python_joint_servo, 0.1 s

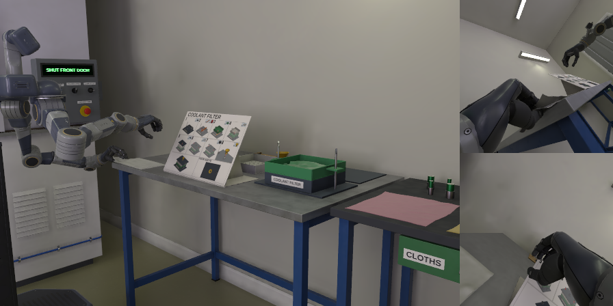R joints 94 72 -94 123 28 -20 44, 510 -260 1038, 69 18 -71, 68 19 71, 25, tips 15 26 124, 21 67 125, 4 67 125, -13 67 122, -27 69 109. L joints 49 33 -67 56 -29 71 62, 545 94 873, 41 -87 -29, -13 26 -96, 0, tips 16 -38 123, 22 -51 126, 3 -48 126, -13 -47 122, -27 -49 110. Torso joints 537. Base. Camera -514 -1880 1270, 67 72 -17, 73 -68 -1
right.servo_j([1.638, 1.250, -1.642, 2.147, 0.494, -0.348, 0.766])
right.gripper.move(0.025)
right.move_thumb(0.015, 0.026, 0.124)
right.move_index(0.021, 0.067, 0.125)
right.move_middle(0.004, 0.067, 0.125)
right.move_ring(-0.013, 0.067, 0.122)
right.move_little(-0.027, 0.069, 0.109)
left.servo_j([0.856, 0.573, -1.177, 0.969, -0.500, 1.232, 1.078])
left.gripper.move(0.000)
left.move_thumb(0.016, -0.038, 0.123)
left.move_index(0.022, -0.051, 0.126)
left.move_middle(0.003, -0.048, 0.126)
left.move_ring(-0.013, -0.047, 0.122)
left.move_little(-0.027, -0.049, 0.110)
torso.move(0.537)
base.move(0.000, 0.000, 0.000)

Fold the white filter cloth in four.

right.servo_j([1.640, 1.250, -1.643, 2.147, 0.495, -0.347, 0.766])
left.servo_j([0.864, 0.576, -1.186, 1.003, -0.511, 1.207, 1.096])
left.move_thumb(0.021, -0.076, 0.100)
left.move_index(0.017, -0.023, 0.110)
left.move_middle(0.006, -0.034, 0.117)
